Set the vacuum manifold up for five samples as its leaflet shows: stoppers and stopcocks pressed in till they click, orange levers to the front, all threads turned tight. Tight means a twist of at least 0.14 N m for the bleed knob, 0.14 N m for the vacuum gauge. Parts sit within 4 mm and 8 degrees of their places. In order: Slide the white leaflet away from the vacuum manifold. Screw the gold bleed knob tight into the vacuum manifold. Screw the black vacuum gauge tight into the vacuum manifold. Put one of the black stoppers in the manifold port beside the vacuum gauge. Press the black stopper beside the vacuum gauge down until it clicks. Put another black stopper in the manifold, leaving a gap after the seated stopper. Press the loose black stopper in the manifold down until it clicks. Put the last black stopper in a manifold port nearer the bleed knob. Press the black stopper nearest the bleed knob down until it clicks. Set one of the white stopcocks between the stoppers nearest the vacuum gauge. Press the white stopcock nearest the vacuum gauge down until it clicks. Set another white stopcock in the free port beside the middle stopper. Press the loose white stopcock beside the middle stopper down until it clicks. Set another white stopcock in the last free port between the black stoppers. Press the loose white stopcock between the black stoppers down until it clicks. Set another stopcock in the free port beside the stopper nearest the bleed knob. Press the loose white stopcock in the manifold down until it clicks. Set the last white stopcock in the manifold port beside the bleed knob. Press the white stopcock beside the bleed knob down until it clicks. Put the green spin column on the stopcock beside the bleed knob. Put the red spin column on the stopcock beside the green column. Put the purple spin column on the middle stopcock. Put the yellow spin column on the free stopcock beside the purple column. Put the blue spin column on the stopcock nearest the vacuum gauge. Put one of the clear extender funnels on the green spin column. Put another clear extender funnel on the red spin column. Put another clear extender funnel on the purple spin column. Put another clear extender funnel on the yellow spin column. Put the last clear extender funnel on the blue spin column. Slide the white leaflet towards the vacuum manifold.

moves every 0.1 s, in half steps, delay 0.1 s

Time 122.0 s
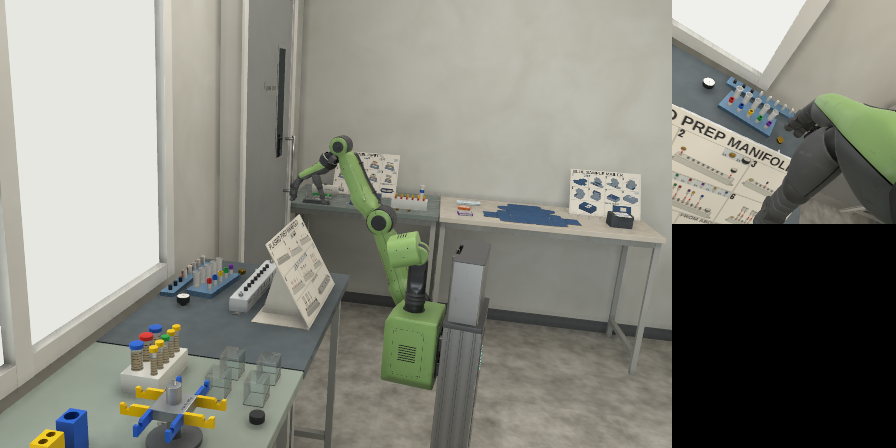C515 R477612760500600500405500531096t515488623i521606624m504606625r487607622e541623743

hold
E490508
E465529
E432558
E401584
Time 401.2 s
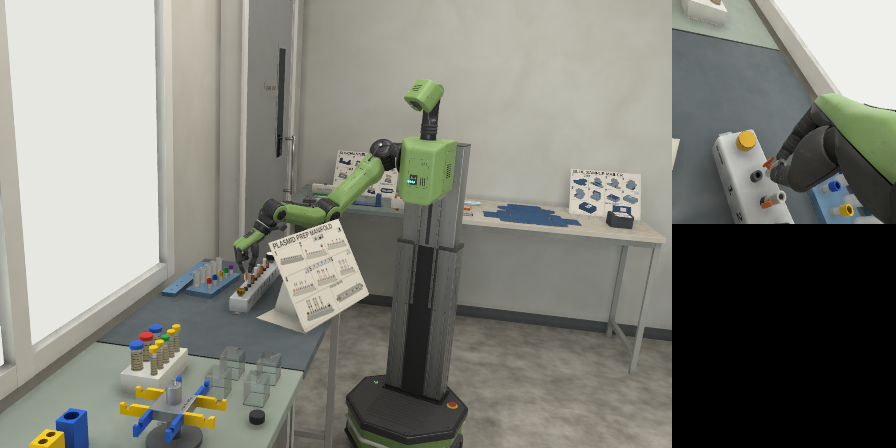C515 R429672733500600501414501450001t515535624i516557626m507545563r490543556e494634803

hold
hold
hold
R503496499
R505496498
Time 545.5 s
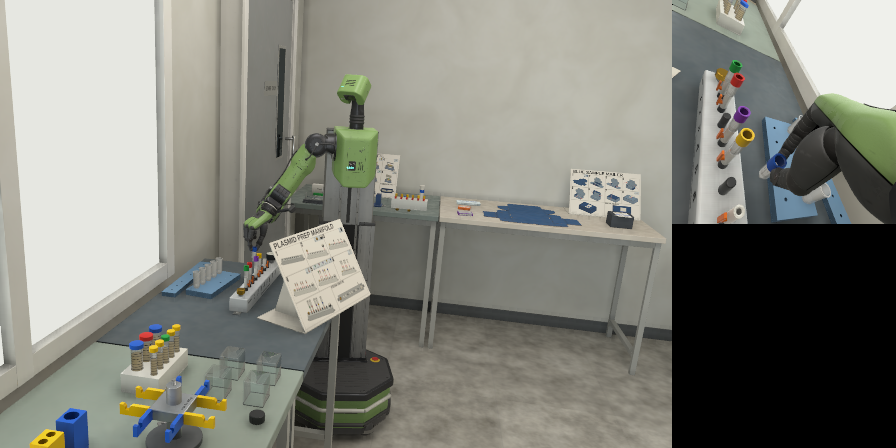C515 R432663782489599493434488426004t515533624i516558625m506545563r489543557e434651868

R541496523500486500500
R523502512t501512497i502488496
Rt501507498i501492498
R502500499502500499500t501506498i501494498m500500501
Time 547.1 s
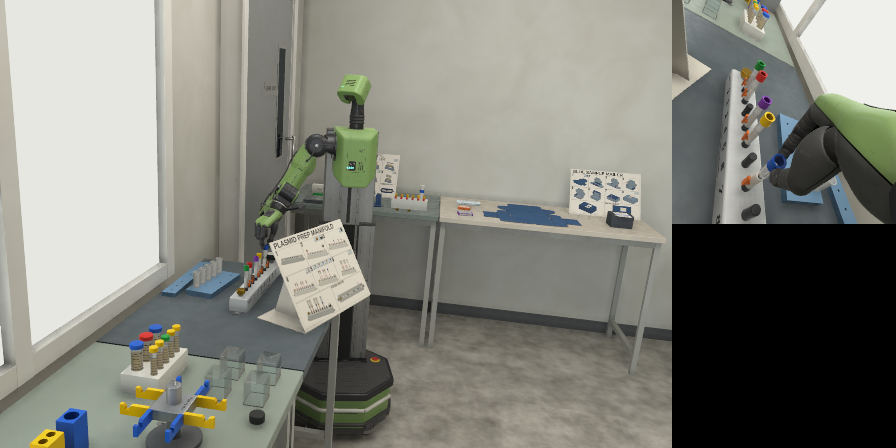C515 R438665787490599493440488421004t515532624i516559626m507544565r490542558e435653873

hold
hold
hold
R500502500t500503499i500497499
Rt500500501i500499500
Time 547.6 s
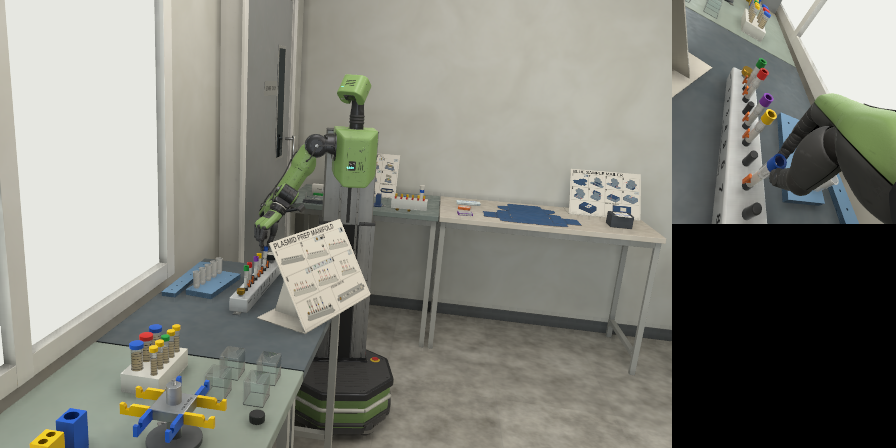C515 R438666787490599493440488421004t515532624i516559626m507544565r490542558e435653873

R500502500t500499500i500502500
Rt500498500i500503500
R500494500t500496499i499504499
R499482498500504500500t500492500i499509500m500500502r500499502
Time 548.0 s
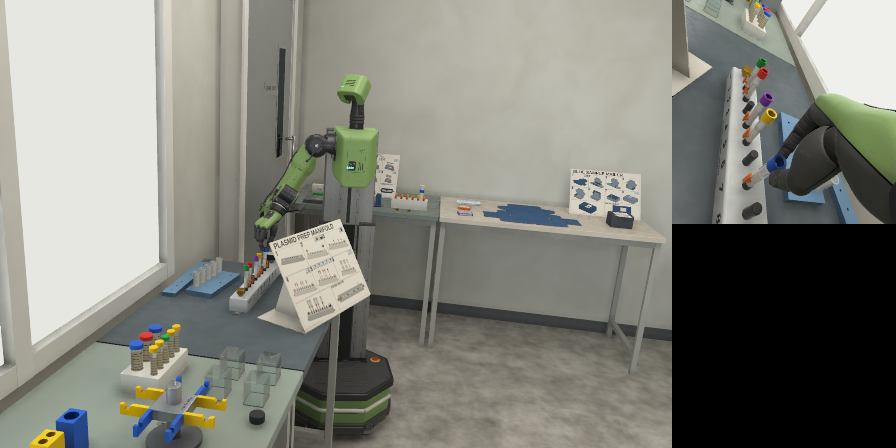C515 R438666787490599493440488421008t515530625i516561626m507544565r490542558e435653873

R489468493500512500500t500487500i499515500r500499505
R473460485500518500500t500491500i500512500m500498504r500499505
R451472475502526499500m500498505r500499505
R432492466503532498500m500500506
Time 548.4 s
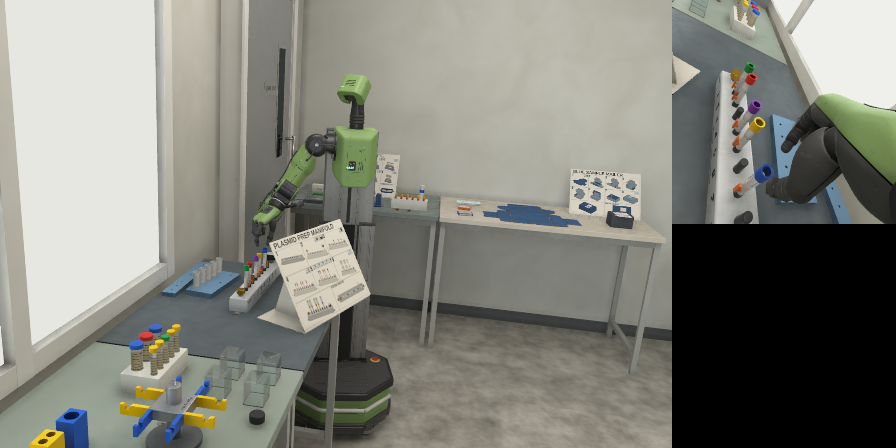C515 R434660785490599494433488427026t515518624i515575625m507543568r490541563e433650866

R420510461502534496500r500500502
R414520459504534495500m500501503
R412526459504532495500r500500501
R409532458504528495500
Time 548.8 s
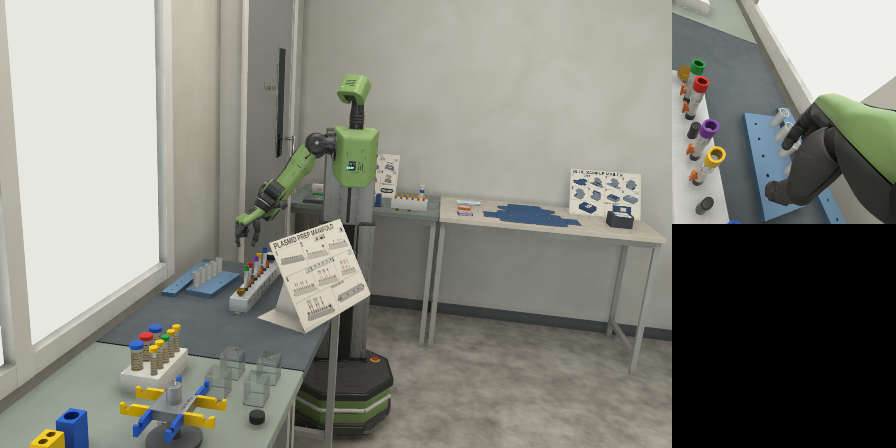C515 R417662776493600499416494446027t515518624i515576625m507543574r490540565e431644857

R409536458501524495500
R410536460501520495500
R416532463502512496500
R425528467501504497500
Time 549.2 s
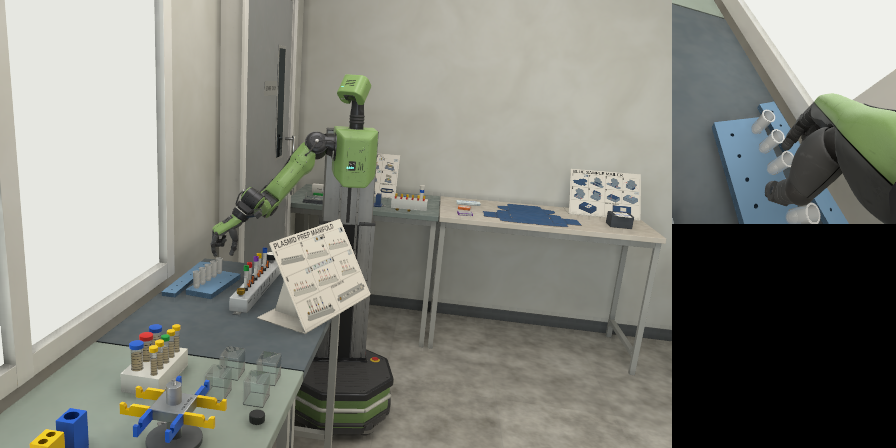C515 R398670767498600503408499461027t515518624i515576625m507543574r490540566e430637847

R438524473
R454518480498498501500
R473508490
R492502498
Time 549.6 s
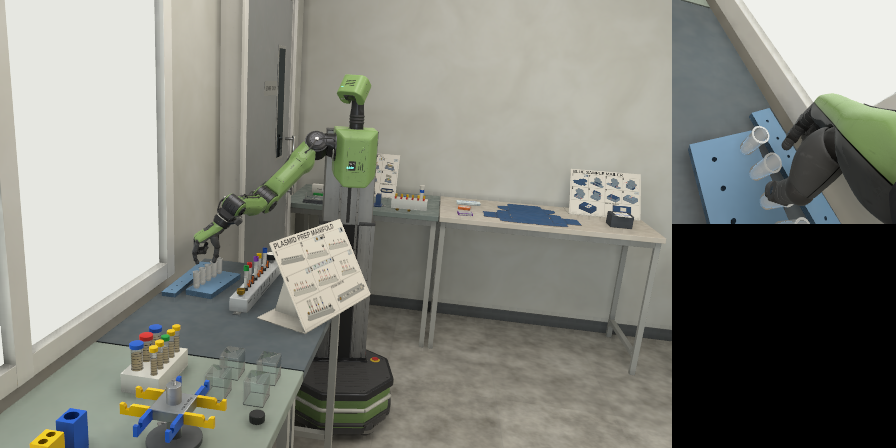C515 R386675762499600503408501461027t515518624i515576625m507543574r490540566e430632842

hold
hold
hold
R502518499500496500500t500504500i500496500
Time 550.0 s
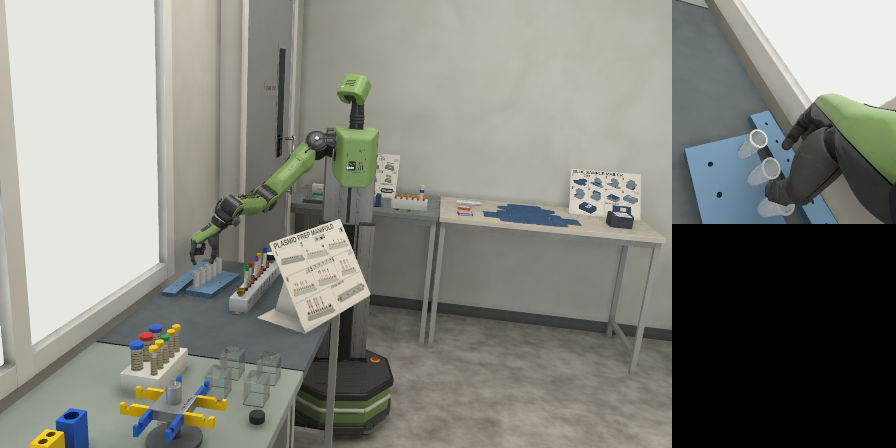C515 R386675762499600503408500461027t515518624i515576625m507543574r490540566e430632842

R503536501500494500500t500512500i500488500
R503540501500494500500
R502528499500496500500i500492500
R502516499t501504499i501496499m500500499
